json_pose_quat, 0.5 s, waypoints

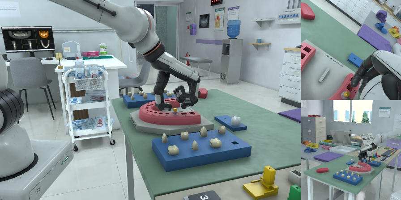R 569 138 64, -2 2 -100, 92 39 -1, 15, tips 24 41 154, 24 92 157, 9 62 105, -14 57 93, -31 57 83. Base. Camera 571 -543 301, -12 95 -28, 99 12 -2
{"arm": {"position": [0.569, 0.138, 0.064], "rotation": [0.014, -0.554, -0.833, -0.005], "gripper": 0.015, "thumb": [0.024, 0.041, 0.154], "index": [0.024, 0.092, 0.157], "middle": [0.009, 0.062, 0.105], "ring": [-0.014, 0.057, 0.093], "little": [-0.031, 0.057, 0.083]}, "base": [0.000, 0.000, 0.000]}

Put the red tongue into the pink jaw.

{"arm": {"position": [0.569, 0.138, 0.106], "rotation": [0.013, -0.554, -0.833, -0.002], "thumb": [0.024, 0.041, 0.155], "middle": [0.009, 0.062, 0.104], "little": [-0.030, 0.055, 0.084]}}
